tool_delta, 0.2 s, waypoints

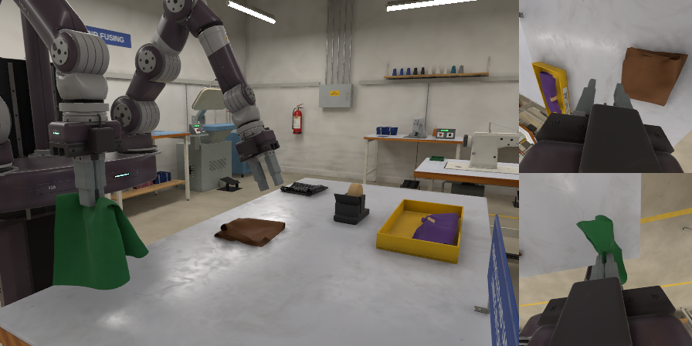R -273 149 571, -1 100 0, -52 0 -85, 6. L 27 190 869, 35 91 -23, -75 42 51, 36. Base. Camera 1195, 0 19 98, 100 0 0

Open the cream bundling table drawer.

R500500500500500500499 L500500500 B500500500
